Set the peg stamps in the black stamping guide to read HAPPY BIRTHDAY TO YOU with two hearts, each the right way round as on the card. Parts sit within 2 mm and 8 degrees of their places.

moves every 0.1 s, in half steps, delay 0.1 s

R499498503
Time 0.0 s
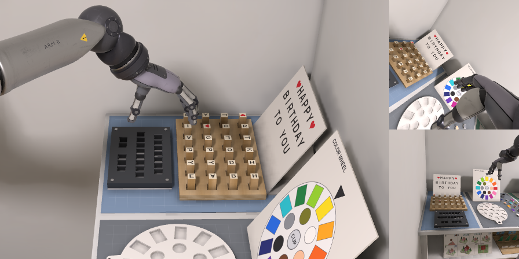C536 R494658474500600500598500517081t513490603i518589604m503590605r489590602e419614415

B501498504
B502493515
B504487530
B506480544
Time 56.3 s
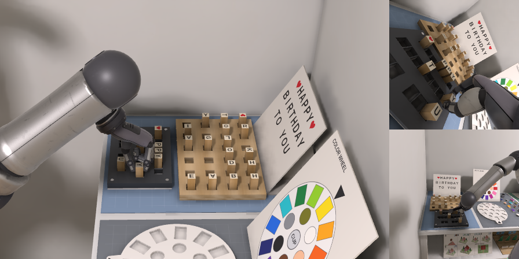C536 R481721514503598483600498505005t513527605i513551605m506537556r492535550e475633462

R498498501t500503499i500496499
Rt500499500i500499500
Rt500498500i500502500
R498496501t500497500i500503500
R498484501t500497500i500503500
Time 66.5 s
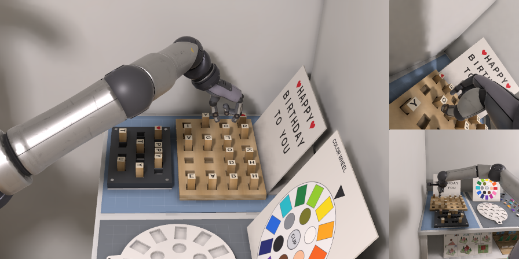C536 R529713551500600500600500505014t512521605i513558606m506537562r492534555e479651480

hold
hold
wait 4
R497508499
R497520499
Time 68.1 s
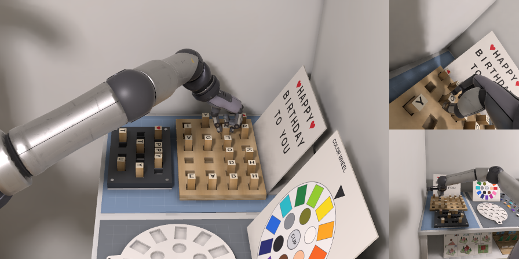C536 R529720551500600500600500505006t513525605i513551606m506537562r492534555e479653481

Rt500506498i501494498m500500499r500500499
Rm500500497r500500497
R496484500t500507498i501493498
R497468499t501507499m500500497
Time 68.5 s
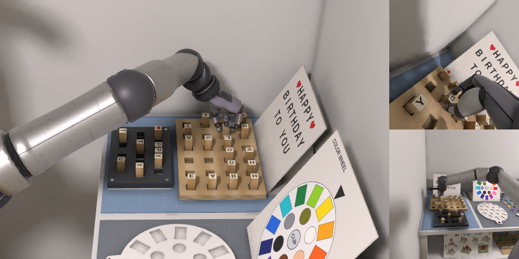C536 R529720551500600500600500505005t512526604i513550606m506537560r492534553e479653481

R497448499t501506499m500500497r500500498
R496436500r500500498e496480489
R484436498
R470448495
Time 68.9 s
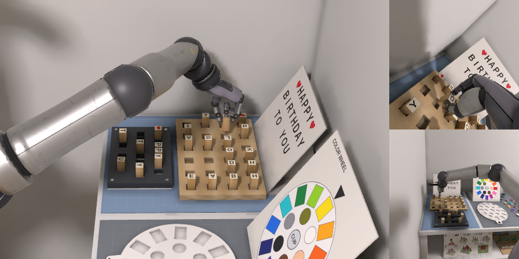C536 R528711551500600500600500505005t513526605i513550606m506537557r492534551e478649479

R444466490m500500499r500501499
R421484484
R395494479
R379498477e486456471
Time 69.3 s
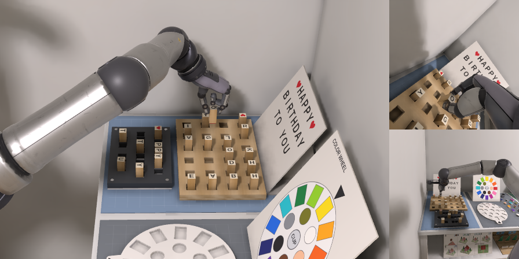C536 R516707548500600500600500505005t513526605i513550606m506537556r492535550e476642475

R367498473e483458474
R361498473e480460482
R360498471e475462491
R363500474e472464500
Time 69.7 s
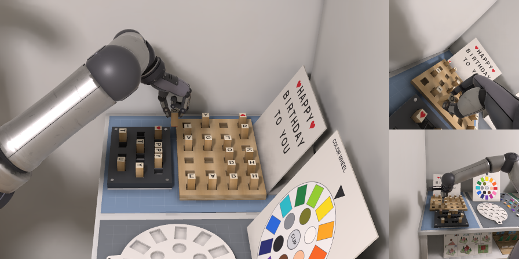C536 R493706544501600500600499505005t513526605i513550606m506537556r492535550e473635471

R375502476e472470507
R393504480e476476510
R419504485
R442504490
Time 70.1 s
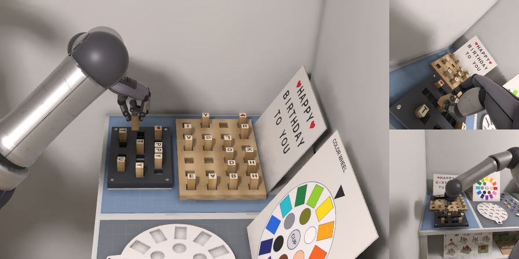C536 R474707540501600500600499505005t513526605i513550606m506537556r492535550e469630473

R467502494
hold
hold
hold
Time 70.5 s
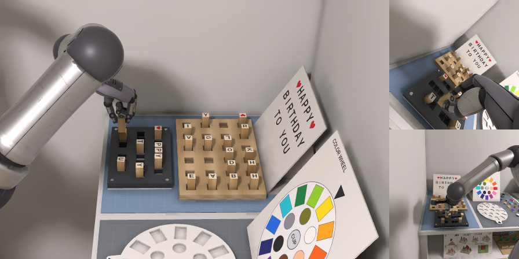C536 R470707539500600500600500505005t513526605i513550606m506537556r492535550e467629473

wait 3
R498500501
hold
hold
R500510500
R502524499498502501500
R502538499
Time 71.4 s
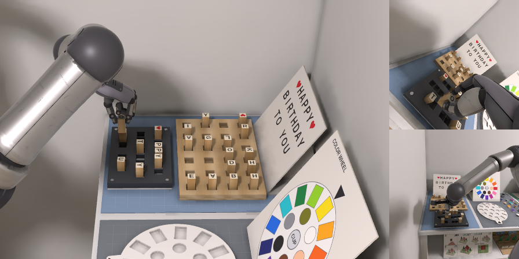C536 R471709539500600500600500504005t513526605i513550606m506537556r492535550e468630474

R500544500
R498540501e508520516
R498532501
R500524500
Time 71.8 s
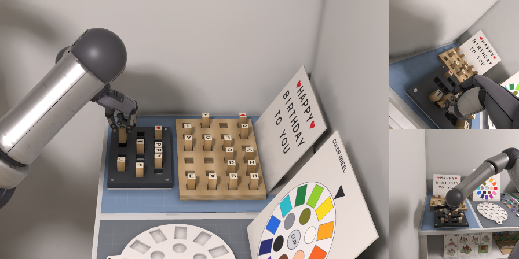C536 R471716539500600499600500504005t513526605i513550606m506537556r492535550e469633477

R500518500
R498516501
R498516501
R498514501
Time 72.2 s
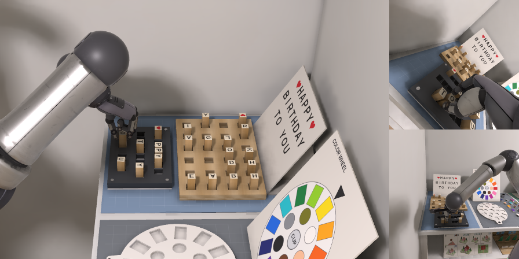C536 R471719539500600499600500504005t513526605i513550606m506537556r492535550e469634479

R498510501
R498506501
hold
hold
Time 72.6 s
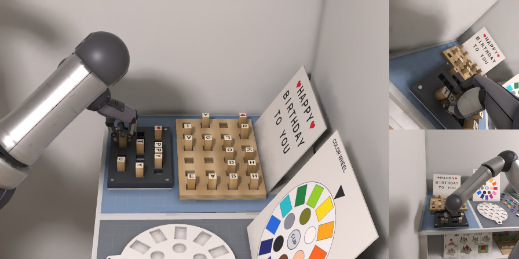C536 R471721539500600499600500504006t513526605i513551606m506537556r492535550e469635480

Rt501505499i501495499
R497498499t500502500i500498500
Rt500499500i500501500
R500496500t500498500i500502500
R500484500t500496500i500503500
R500468500i499503500
R500452500t500498500i499504500m500500501r500500501
